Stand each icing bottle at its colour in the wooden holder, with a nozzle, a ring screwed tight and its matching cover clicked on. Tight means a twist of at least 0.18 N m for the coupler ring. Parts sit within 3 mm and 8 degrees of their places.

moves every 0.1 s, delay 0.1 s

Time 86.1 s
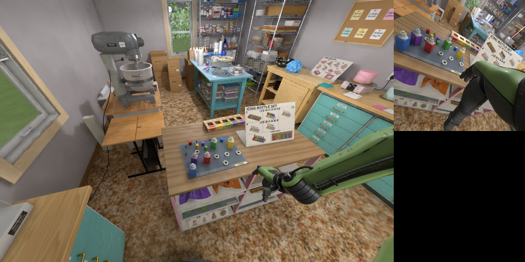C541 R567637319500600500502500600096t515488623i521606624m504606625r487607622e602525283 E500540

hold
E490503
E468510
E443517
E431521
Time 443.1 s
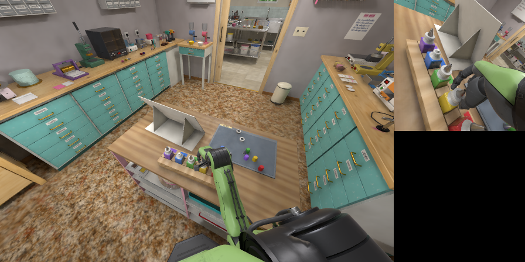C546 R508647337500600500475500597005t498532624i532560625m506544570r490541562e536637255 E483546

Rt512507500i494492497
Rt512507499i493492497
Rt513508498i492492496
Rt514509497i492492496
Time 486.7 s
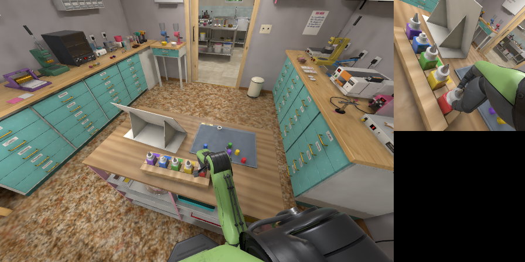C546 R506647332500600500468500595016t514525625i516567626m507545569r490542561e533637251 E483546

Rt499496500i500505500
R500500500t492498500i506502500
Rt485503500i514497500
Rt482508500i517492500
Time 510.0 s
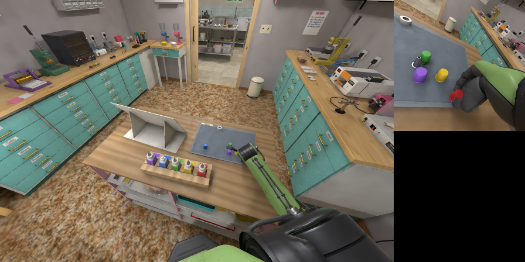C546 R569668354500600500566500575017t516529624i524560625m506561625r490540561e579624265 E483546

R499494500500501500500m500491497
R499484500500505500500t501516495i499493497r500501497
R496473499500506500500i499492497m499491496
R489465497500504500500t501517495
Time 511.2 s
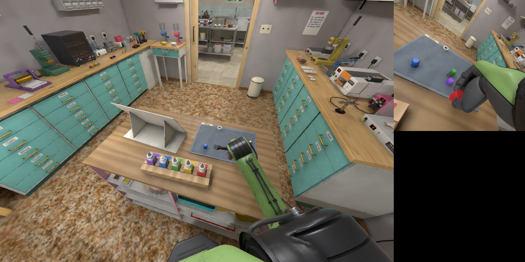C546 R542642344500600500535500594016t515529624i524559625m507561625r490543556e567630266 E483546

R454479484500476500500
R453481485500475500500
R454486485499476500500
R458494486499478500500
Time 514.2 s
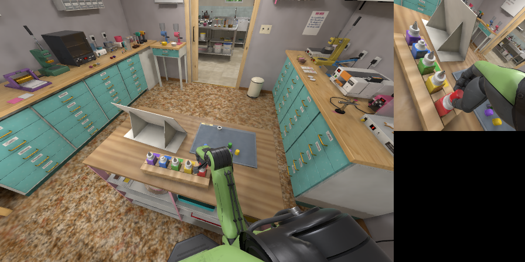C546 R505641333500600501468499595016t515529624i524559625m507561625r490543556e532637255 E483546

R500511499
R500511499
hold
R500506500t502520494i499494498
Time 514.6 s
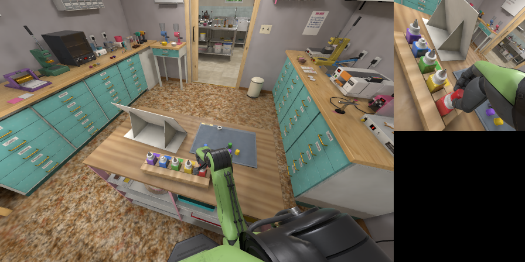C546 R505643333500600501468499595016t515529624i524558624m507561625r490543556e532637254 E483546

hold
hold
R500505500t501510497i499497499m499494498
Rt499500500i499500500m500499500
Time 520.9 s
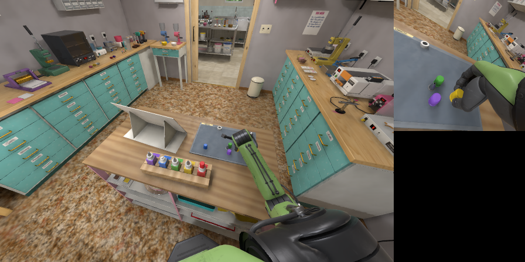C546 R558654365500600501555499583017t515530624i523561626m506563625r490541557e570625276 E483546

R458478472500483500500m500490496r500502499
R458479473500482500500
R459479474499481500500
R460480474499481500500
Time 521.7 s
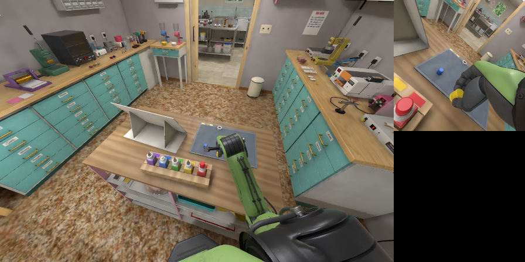C546 R526635344501600500507500600017t515530624i524561625m507563625r490543555e552633269 E483546

R473492483499485501500
R481496489499490500500
R491498495
R497500499500499500500
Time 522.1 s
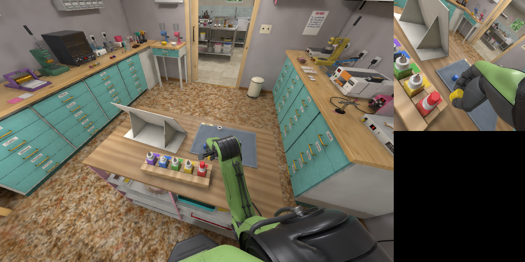C546 R515631337500600500487500599017t515530624i524561625m507563625r490543555e540635267 E483546

hold
hold
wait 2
R500500499500500500500
hold
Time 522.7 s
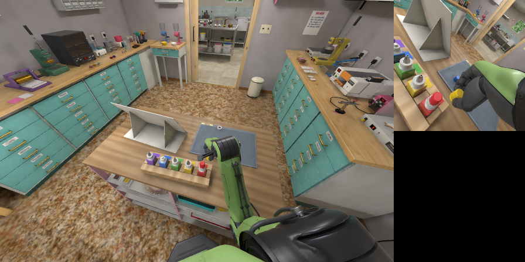C546 R514631336500600500485500599017t515530624i524561625m507563625r490543555e539635267 E483546

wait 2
B500500505
B500500519
R499500500 B500500538
B500500553
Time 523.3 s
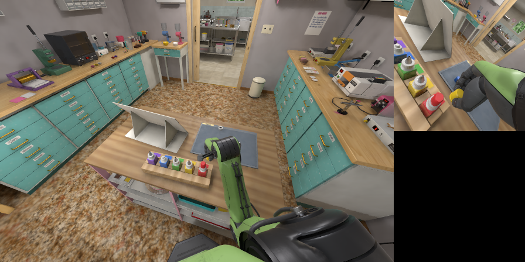C546 R514631336500600500485500599017t515530624i524561625m507563625r490543555e539635267 E483546

R498500501 B500500559
B500500556
B500500544
R501500499500500500500 B500500525
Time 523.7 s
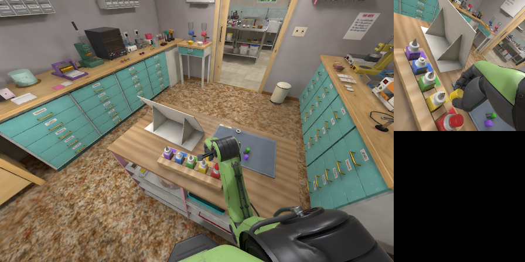C546 R514631336500600500485500599017t515531624i524561625m507563625r490543555e539635266 E483546

hold
hold
hold
hold
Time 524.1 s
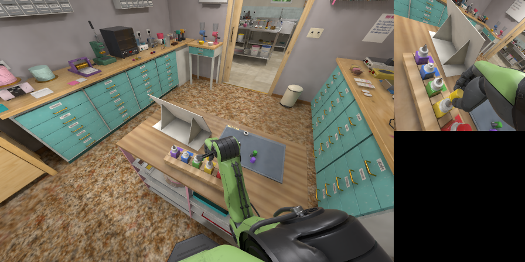C546 R514631336500600500485500599017t515531624i524561625m507563625r490543555e539635267 E483546

hold
R502508500500501500500
R505516500500502500500
R504519499
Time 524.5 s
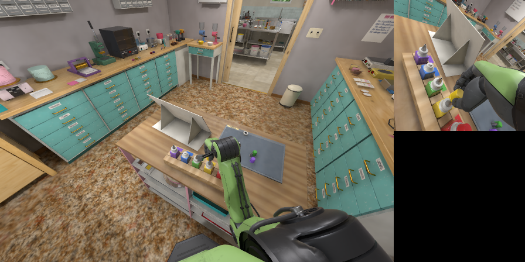C546 R514632336500600500486500599017t515531624i524561625m507563625r490543555e540635266 E483546

R501516500500500500500
R500509500
R500503500
R500500500
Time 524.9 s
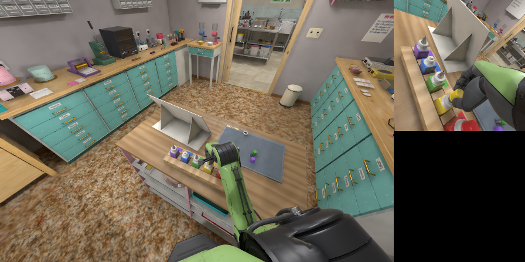C546 R515639336500600500487500599017t515531624i524561625m507563625r490543555e542636261 E483546

hold
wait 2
R500501500
R500503500
R500505500
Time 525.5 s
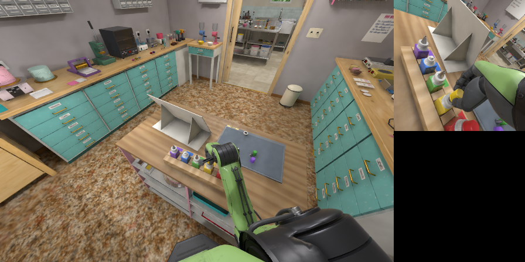C546 R515639336500600500487500599017t515531624i524561625m507563625r490543555e542636260 E483546

R500505500
R499505500
R499506500
R500506500
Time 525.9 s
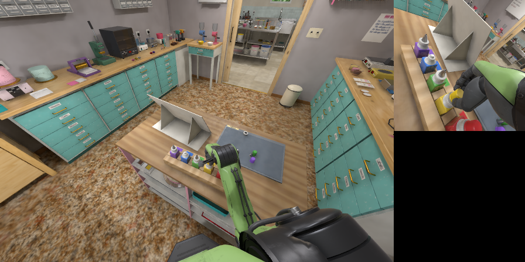C546 R515641336500600500486500599017t515530624i524561625m507563625r490543555e543637259 E483546

R500506500
R500507500500499500500
R500509500
R501509500
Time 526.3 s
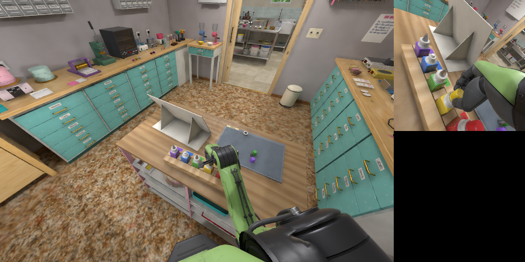C546 R515642337500600501486499599016t515530624i524560625m507563625r490543555e543637258 E483546

R500501501500500500500
R500500501499500500500
hold
hold
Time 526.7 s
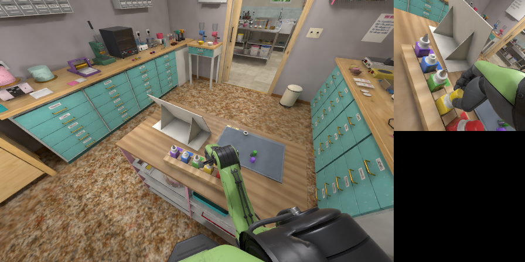C546 R515642336500600501486499599017t515530624i524560625m507563625r490543555e543637258 E483546

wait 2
Rt501517495
R500501500t501508498i499496499m499495499
Rt500499500i500501500m500501500
R500500500t500499500i500502500m500502500
R500497500t500498500i500503500m501503500
R501486500499501500500t500497500i500504500m500504500
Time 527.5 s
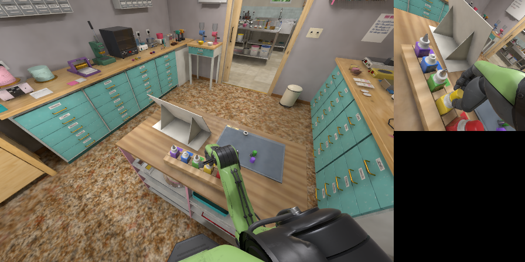C546 R515642336500600501486499599020t515528624i524562625m507564625r490543555e543637258 E483546

R505476501500504500500t500492500i500510500m500507500r500499503
R519476505500512500500t500494500i500508500r500497506
R534484510500519500500r500498507
R542493512500524500500r500498506
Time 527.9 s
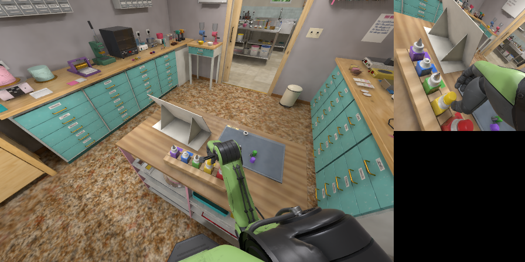C546 R519634337500600500494500600034t515522624i524571625m507571625r490542558e545635264 E483546

R545501512499526500500r500499505
R545510512499526500500
R545517513500525499500r500500502
R545522513500524499500
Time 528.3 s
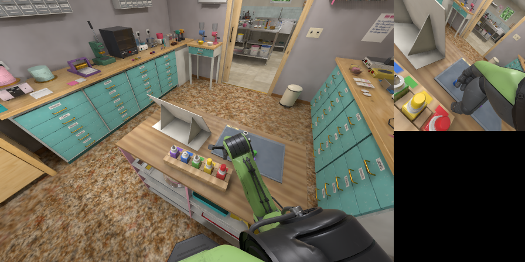C546 R536634342499600500530501595036t515521624i524572625m507572625r490540565e562630269 E483546

R545524512500523500500
R544524512501523500500
R544524512501523500500
R544524512500524499500
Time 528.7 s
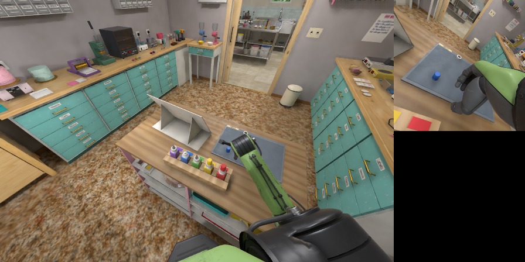C546 R555644347499600500561501579036t515521624i524572625m507572625r490540566e575625268 E483546

R544523511500524499500
R541521510500522499500
R536519509500519500500
R529515508501515500500
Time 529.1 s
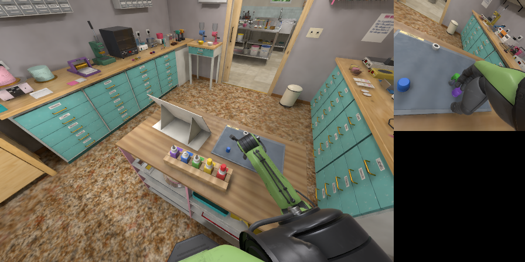C546 R573655351500600499584501554036t515521624i524572625m507572625r490540566e581621271 E483546

R522511505501512500500
R513506502
R505501501500502499500
hold
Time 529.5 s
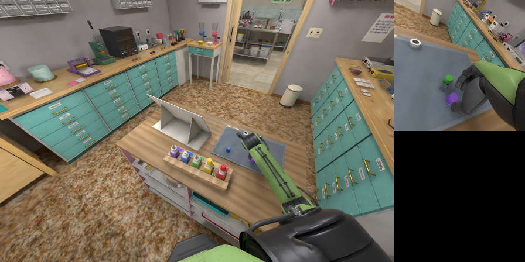C546 R582660354500600500592500539036t515521624i524572625m507572625r490540566e582620273 E483546

hold
R500500499500500500500
hold
R500505500500498500500
R501514500500494500500
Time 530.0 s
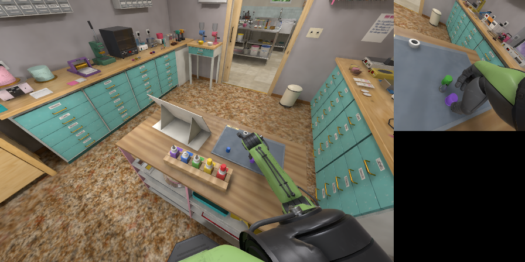C546 R583660354500600500592500538036t515521624i524572625m507572625r490540566e582620273 E483546

R501520499500491500500
R500519499500491500500
R500513500500494500500
R500506500500497500500
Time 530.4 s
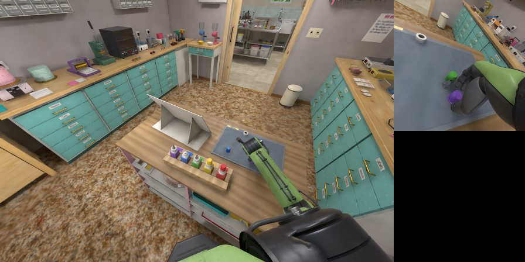C546 R583667354500600500588500548036t515521624i524572625m507572625r490540566e582621270 E483546

hold
hold
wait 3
R500499501
hold
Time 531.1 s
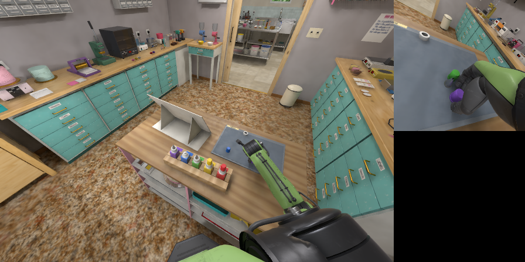C546 R583668354500600500586500550036t515521624i524572625m507572625r490540566e582621269 E483546

hold
hold
Rt500505500i500495500m499495500
hold
Rt500505500i500495500m500495500
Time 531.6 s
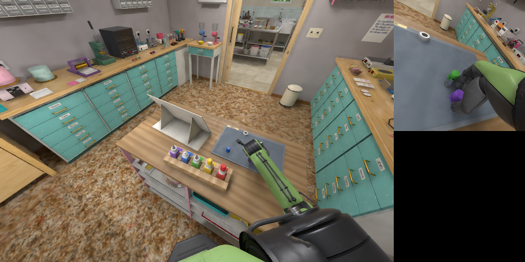C546 R583668354500600500587500550032t515523624i524570625m506570625r490540566e582621269 E483546

Rt500504500i500494500m500495500
Rt500504500i500495500m500495500
Rt500504500i500494500m500495500
Rt500499500i500494500m500495500
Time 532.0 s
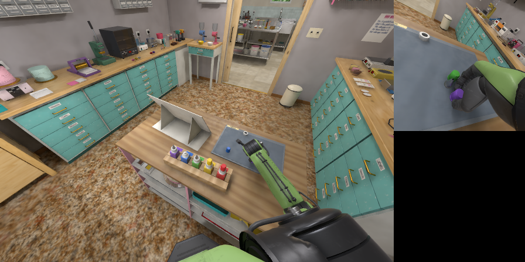C546 R583668354500600500587500550021t515528624i524563626m506564625r490540566e582621269 E483546

Rt501504499i499497499m500498499
Rt501513497i498495498m500496498r500500498
Rt502522494i498494497m500494497r500500497
Rt502521493i499492497m500493497
